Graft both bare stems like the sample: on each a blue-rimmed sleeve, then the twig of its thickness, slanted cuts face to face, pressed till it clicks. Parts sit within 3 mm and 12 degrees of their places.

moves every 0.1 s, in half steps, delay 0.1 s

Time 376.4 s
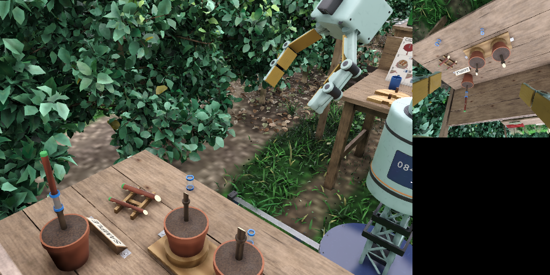C531 R546570411445580475528490405176e664418473

hold
B500497500
B500489500
B500478500
B500466500
B500457500
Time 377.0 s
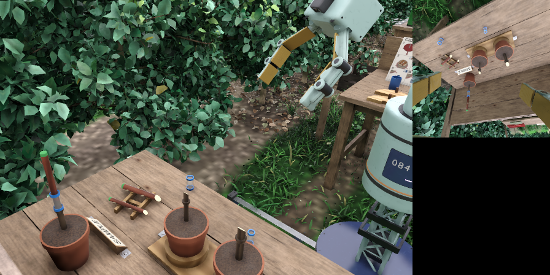C531 R541569415444579476528490404176e661418476

B500449499
B500443499
B500439500
B501436500
B501437500
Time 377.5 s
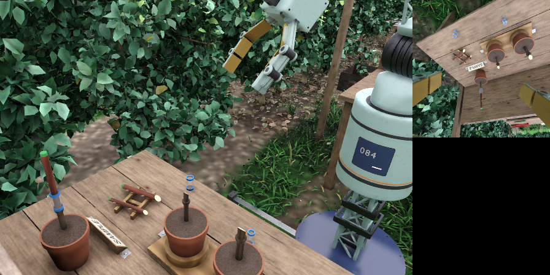C531 R520570435445580475528490404176e640418495

B500439499
B500444499
B500450500
B500457500
B500467500
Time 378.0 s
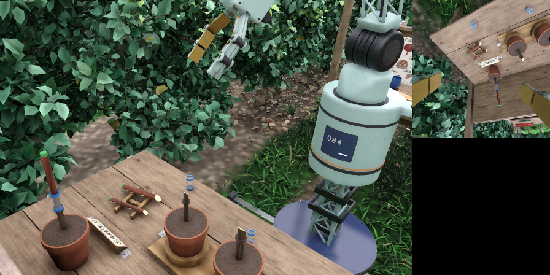C531 R497570455445580475528489405176e617418516

B500477500
B500489500
hold
hold
hold
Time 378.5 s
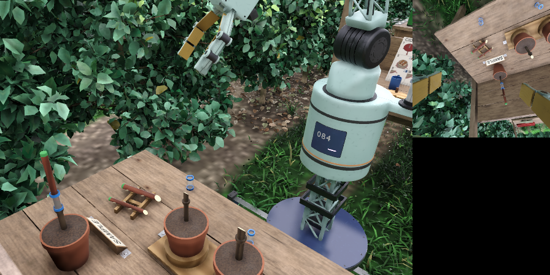C531 R491570461445580475528489405176e609418523

hold
hold
R508520488495502494460
R521540475488506489460
R531562462481512482460
R542574456474518474460
